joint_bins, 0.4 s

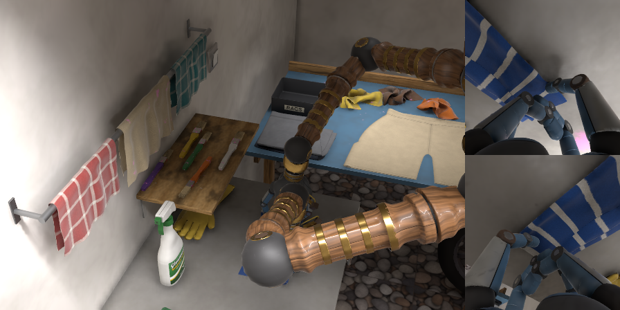R joints 46 78 -119 113 61 -68 69, 576 -168 926, 9 0 -100, 99 13 9, 49, tips 0 -23 174, -27 0 110, 0 46 178, 15 0 140. L joints 30 77 -119 113 61 -70 98, 534 44 923, 8 0 -100, -99 -10 -8, 79, tips 0 21 171, -27 0 110, 1 -77 179, 12 0 140. Torso joints 505. Base. Camera 279 1205 2206, 27 -76 -59, -95 -32 -1

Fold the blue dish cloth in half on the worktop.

128 128 128 128 128 128 128 68 128 128 128 128 128 128 128 128 128 128 128 128 128 128 128 128 128 128 128 120 128 127 127 128 128 128 128 123 128 128 128 128 128 128 128 128
